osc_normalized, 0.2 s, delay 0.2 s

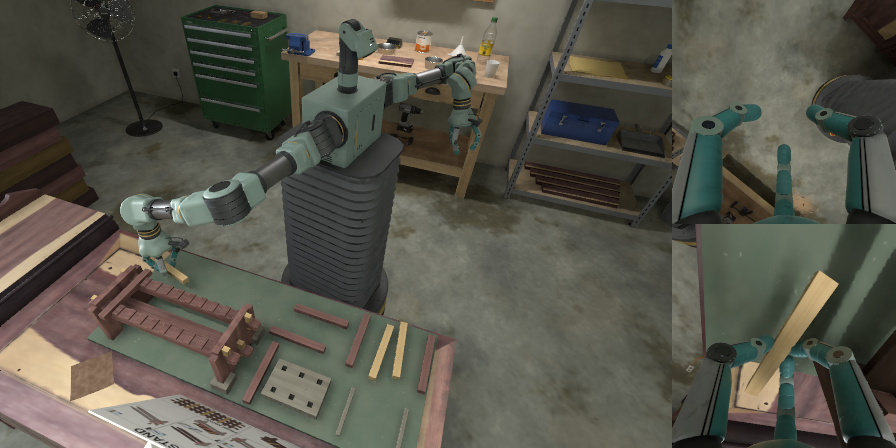R -229 -663 86, 0 0 -100, -6 -100 0, 17, tips 0 -21 147, 10 10 144, -10 10 144. L 385 238 274, 26 -5 -97, -14 -99 2, 59, tips 0 37 146, 33 -19 147, -33 -19 147. Base. Camera 600 -1051 969, -37 64 -67, 85 52 3

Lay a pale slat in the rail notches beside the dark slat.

[0.070, -0.086, 0.146, -0.024, 0.027, -0.267, 0.97, 0.000, 0.000, 0.000, 0.000, 0.000, 0.000, 0.000, 0.000, 0.000, 0.000, 0.000, 0.000, 0.000, 0.000, 0.000, 0.16, 0.000, 0.000, 0.000, 0.000, 0.000, 0.000, 0.000, 0.000, 0.000, 0.000, 0.000, 0.000]
